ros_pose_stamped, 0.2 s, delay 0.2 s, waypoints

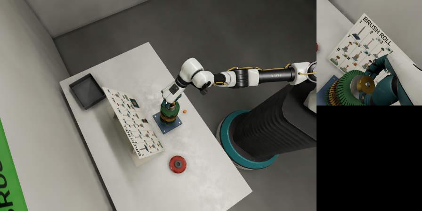R 540 -620 282, 0 0 -100, 98 -20 0, 33, tips 15 22 125, 24 69 125, 7 70 125, -10 41 58, -21 40 53. Base. Camera 864 -458 1145, -29 -22 -93, -64 76 2
pose: {position: {x: 0.5397, y: -0.6202, z: 0.2824}, orientation: {x: 0.775, y: 0.632, z: 0.001, w: 0.000}}
gripper: {position: 0.0326}
thumb: {thumb_x: 0.0151, thumb_y: 0.0220, thumb_z: 0.1245}
index: {index_x: 0.0236, index_y: 0.0690, index_z: 0.1253}
middle: {middle_x: 0.0067, middle_y: 0.0702, middle_z: 0.1254}
ring: {ring_x: -0.0097, ring_y: 0.0408, ring_z: 0.0583}
little: {little_x: -0.0213, little_y: 0.0399, little_z: 0.0527}
base: {forward: 0.0000, left: 0.0000, turn_left: 0.000}

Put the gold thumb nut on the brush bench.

pose: {position: {x: 0.5409, y: -0.6134, z: 0.3164}, orientation: {x: 0.764, y: 0.645, z: 0.002, w: 0.000}}
gripper: {position: 0.0189}
thumb: {thumb_x: 0.0160, thumb_y: 0.0377, thumb_z: 0.1207}
index: {index_x: 0.0226, index_y: 0.0615, index_z: 0.1237}
middle: {middle_x: 0.0064, middle_y: 0.0615, middle_z: 0.1228}
ring: {ring_x: -0.0099, ring_y: 0.0416, ring_z: 0.0566}
little: {little_x: -0.0212, little_y: 0.0408, little_z: 0.0518}
base: {forward: -0.0002, left: 0.0001, turn_left: -0.001}
